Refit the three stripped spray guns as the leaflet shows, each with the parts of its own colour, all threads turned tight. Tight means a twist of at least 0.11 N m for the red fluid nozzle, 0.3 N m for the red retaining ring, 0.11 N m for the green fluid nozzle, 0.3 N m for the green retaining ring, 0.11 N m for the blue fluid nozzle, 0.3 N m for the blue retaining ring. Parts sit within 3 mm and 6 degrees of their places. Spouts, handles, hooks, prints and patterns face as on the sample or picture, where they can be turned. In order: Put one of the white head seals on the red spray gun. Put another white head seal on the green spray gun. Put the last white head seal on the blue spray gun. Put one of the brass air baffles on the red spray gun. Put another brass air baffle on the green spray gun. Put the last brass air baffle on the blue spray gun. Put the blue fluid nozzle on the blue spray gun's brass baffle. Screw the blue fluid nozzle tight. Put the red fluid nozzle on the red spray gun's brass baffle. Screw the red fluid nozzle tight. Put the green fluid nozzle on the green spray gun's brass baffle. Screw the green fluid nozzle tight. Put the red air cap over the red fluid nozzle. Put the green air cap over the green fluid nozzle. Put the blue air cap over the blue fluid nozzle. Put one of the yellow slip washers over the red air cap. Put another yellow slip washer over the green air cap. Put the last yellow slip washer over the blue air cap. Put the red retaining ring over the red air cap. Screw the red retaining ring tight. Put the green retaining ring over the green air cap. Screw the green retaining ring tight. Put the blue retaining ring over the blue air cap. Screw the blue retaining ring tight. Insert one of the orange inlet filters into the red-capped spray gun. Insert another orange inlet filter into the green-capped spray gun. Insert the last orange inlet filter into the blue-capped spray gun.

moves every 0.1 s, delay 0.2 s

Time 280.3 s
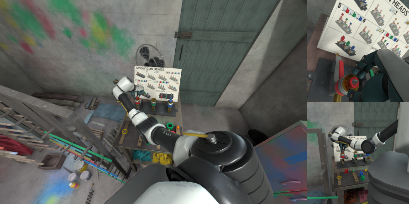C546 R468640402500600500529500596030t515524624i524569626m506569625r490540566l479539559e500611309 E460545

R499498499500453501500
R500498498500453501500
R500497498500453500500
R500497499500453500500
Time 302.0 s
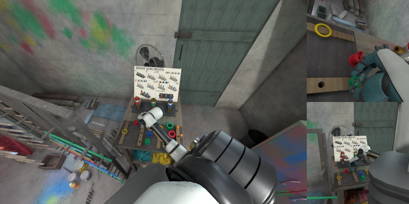C546 R481674360500600500420500560015t515533624i524563625m506562625r490540562l479539557e543632280 E460545

Rr500500497l500500498
Rt501514496i499492498m500494498l500500498
R499495499500498500500t501511497i499493498m501495499r500501497l500501498
R499489500500496500500l500501498
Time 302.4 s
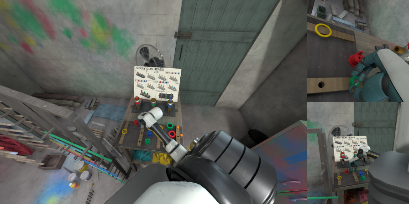C546 R481674360500600500420500560015t515533624i524563625m506562625r490540559l479540554e543632280 E460545

R500480504500494500500m500495498l500501498
R503474510500492500500r499501499
R506468518500490500500
R508464525500488500500t501513496r499502499l500501499
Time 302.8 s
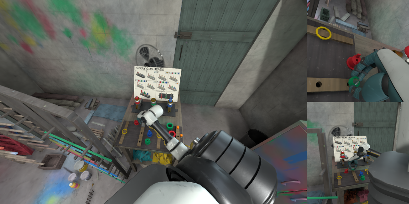C546 R481668362500600500416500554015t515532624i524563625m506562625r490541557l478541552e545631285 E460545

R511458532500487500500
R513452538500486500500
R516449542500485500500i499492498m500494498
R518448545500484500500
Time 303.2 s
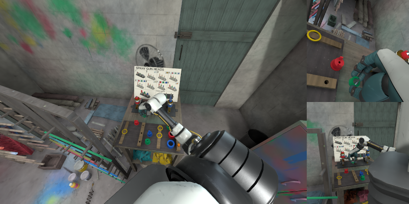C546 R485653374500600500408500539015t515532624i524563625m506563625r490543556l478542551e552622302 E460545

R523455545499484500500t502514495i498492497
R528466543499485501500t502516495i498491497m500493497
R528481535500488501500t502517495m500492497
R523496524501492500500
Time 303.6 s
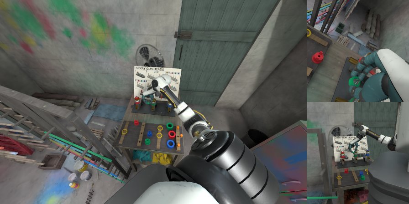C546 R494636391500600499402500519015t515533624i524562625m506562625r490543556l478542551e552607320 E460545

R514505512
R506504504500499500500
hold
hold
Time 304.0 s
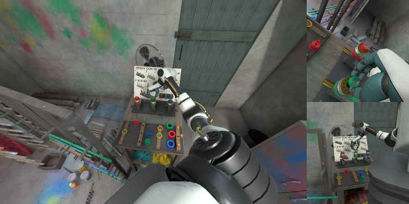C546 R501637398500600500401500512014t515533624i524562625m506562625r490543556l478542551e551602324 E460545

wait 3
R501498498501500500500
R501499498502500501500
R501500498t503517495
R500503498
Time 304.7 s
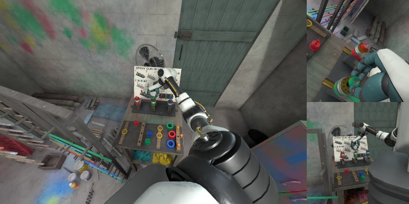C546 R501637398500600500401499512014t515533624i524562625m506562625r490543556l478542551e552602324 E460545

R500504499
R500505499
R500504499
R500504498
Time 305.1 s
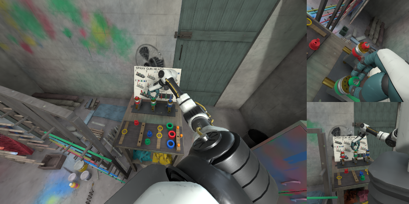C546 R501639399499600501401499512014t515533625i524562625m506562625r490543556l478542551e552603324 E460545

R500502498
R500498498
hold
R499498499
